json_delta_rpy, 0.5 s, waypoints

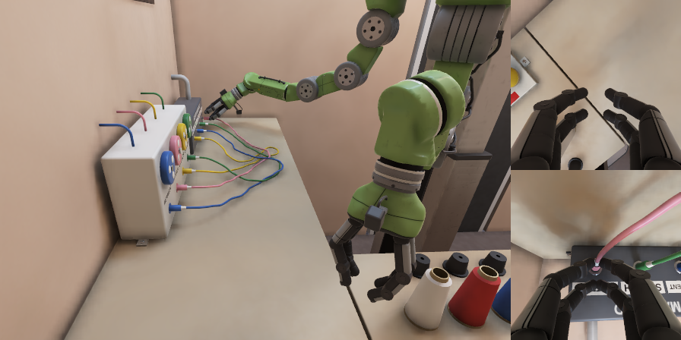R 683 -529 69, 81 5 -58, -6 100 0, 3, tips 19 -8 146, 18 12 147, -18 6 146, -18 -5 146. L 381 543 137, 16 20 -97, 73 -68 -1, 24, tips 18 20 146, 18 -20 147, -18 -20 147, -18 20 146. Base. Camera 571 827 474, -8 -88 -47, -100 8 2

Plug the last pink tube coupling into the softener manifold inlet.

{"right": {"position": {"x": 6.5, "y": -0.3, "z": 1.4}, "rotation": {"roll": -0.1, "pitch": -0.2, "yaw": 0.0}, "grip": 0.00, "thumb": {"thumb_x": -0.9, "thumb_y": 18.3, "thumb_z": -9.7}, "index": {"index_x": 0.0, "index_y": -27.5, "index_z": -15.1}, "middle": {"middle_x": 0.0, "middle_y": -23.1, "middle_z": -14.1}, "ring": {"ring_x": 0.0, "ring_y": 23.6, "ring_z": -14.0}}, "left": {"position": {"x": 0.1, "y": -0.2, "z": 0.1}, "rotation": {"roll": 0.0, "pitch": 0.1, "yaw": 0.0}, "thumb": {"thumb_x": 0.0, "thumb_y": -0.1, "thumb_z": 0.3}, "index": {"index_x": 0.0, "index_y": -0.3, "index_z": 0.1}, "middle": {"middle_x": 0.0, "middle_y": -0.3, "middle_z": 0.1}, "ring": {"ring_x": 0.0, "ring_y": 0.5, "ring_z": 0.3}}, "base": {"forward": -0.2, "left": 0.0, "turn_left": 0.0}}
